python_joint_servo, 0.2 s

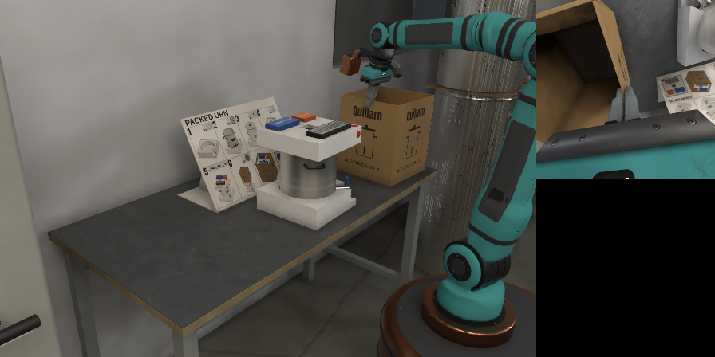R joints 25 -15 111 3 73 -16, 510 -191 275, 20 -3 -98, 16 99 0, 2. Base. Camera -159 1285 646, 55 -74 -38, -80 -59 0
arm.servo_j([0.428, -0.257, 1.931, 0.058, 1.268, -0.278])
arm.gripper.move(0.002)
base.move(0.000, 0.000, 0.000)

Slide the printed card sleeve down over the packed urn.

arm.servo_j([0.428, -0.257, 1.899, 0.058, 1.301, -0.275])
arm.gripper.move(0.000)
